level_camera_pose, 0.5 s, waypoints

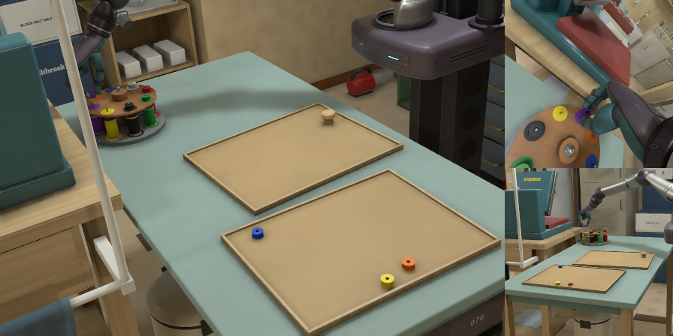R -445 596 1434, 0 100 0, -83 0 -56, 14, tips 15 31 124, 23 60 125, 6 60 125, -10 42 56, -22 42 51. Base. Camera 1501, -5 51 86, 100 10 0
R389649609500600500417500444014t500500500i500500500m500500500r500500500l500500500 B500500500

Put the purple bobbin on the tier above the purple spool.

R387651611499600500417500444000t501511497i499494498m500495498r500500501l501499501
